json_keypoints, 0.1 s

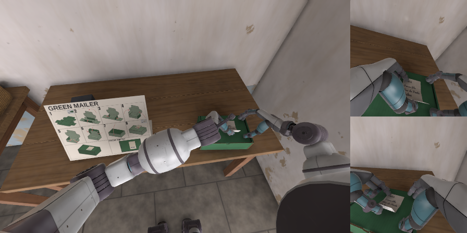R 450 -413 106, 16 51 -85, 99 -13 11, 79, tips 22 8 154, 29 108 155, 6 108 155. L 460 -317 111, -7 -73 -68, -96 -15 25, 43, tips 23 -14 153, 23 -101 155, 8 -55 93. Base. Camera 118 -9 743, 57 -8 -82, -14 -99 0
{"right": {"points": [431.3, -474.2, 207.7, 401.3, -406.5, 101.0, 499.3, -419.4, 111.5], "thumb": [21.5, 8.4, 154.0], "index": [29.4, 108.0, 154.6], "middle": [5.7, 108.5, 154.6]}, "left": {"points": [467.7, -228.9, 193.0, 429.3, -321.3, 119.4, 490.0, -312.0, 103.5], "thumb": [22.6, -14.1, 153.4], "index": [22.8, -101.1, 154.9], "middle": [8.0, -54.6, 92.8]}, "base": [0.0, 0.0, 0.000]}

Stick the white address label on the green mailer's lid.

{"right": {"points": [432.7, -474.4, 202.4, 400.4, -406.0, 96.5, 500.2, -419.3, 105.6], "thumb": [20.6, 7.9, 154.0], "index": [29.4, 107.6, 154.6], "middle": [3.9, 109.5, 154.8]}, "left": {"points": [467.5, -230.2, 188.2, 429.1, -321.9, 114.1, 488.8, -312.8, 98.1], "thumb": [22.6, -15.0, 152.5], "index": [20.7, -101.0, 153.9], "middle": [8.0, -54.7, 92.8]}, "base": [0.0, 0.1, 0.000]}
